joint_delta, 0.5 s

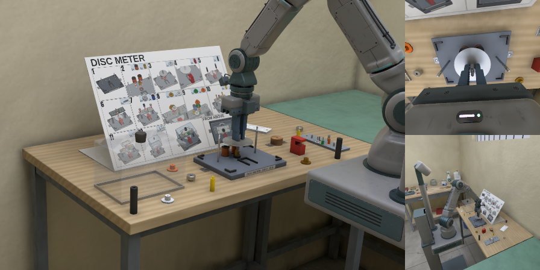R joints -37 31 -21 115 17 37 5, 487 155 84, 0 0 -100, 0 -100 0, 13. Torso joints 557. Base. Camera -737 1322 631, 73 -61 -31, -63 -78 5

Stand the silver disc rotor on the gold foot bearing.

R508513509503508484493496 B500500500
